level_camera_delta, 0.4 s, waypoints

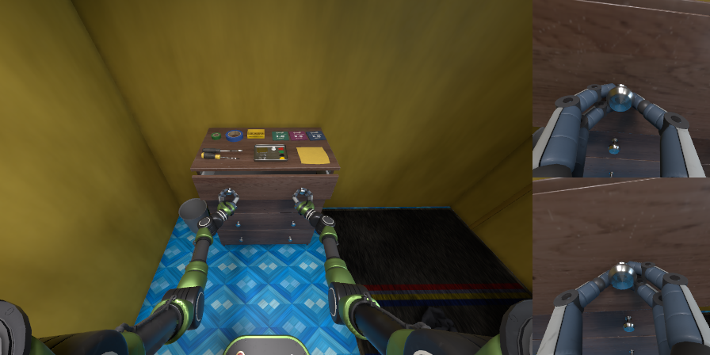R 195 734 667, -3 4 100, 100 1 3, 9, tips 0 -16 143, 12 15 144, -12 6 145. L -203 734 662, -2 4 100, 100 0 2, 11, tips 0 16 144, 12 -15 145, -12 -7 144. Base. Head 0 43. Camera 778, 0 68 73, 100 0 0

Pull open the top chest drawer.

R501498456499501499491t500519491i500485495m500487494 L499498453500500500490t500480491i500515494m500512494 B500500500 E499500
